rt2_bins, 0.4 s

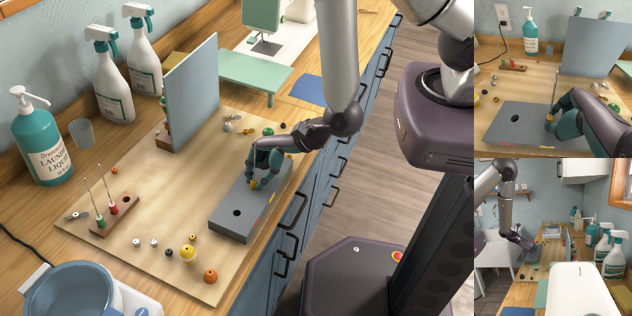R 427 171 938, 25 43 -87, 86 -50 0, 4, tips 16 34 125, 16 61 126, 7 45 64, -10 42 57, -22 41 52. Base. Camera 338 780 1608, 15 -70 -70, -98 -22 0

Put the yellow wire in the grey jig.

0 121 103 139 128 128 128 219 128 122 127 127 134 128 128 127 132 128 128 130 128 128 130 128 128 128
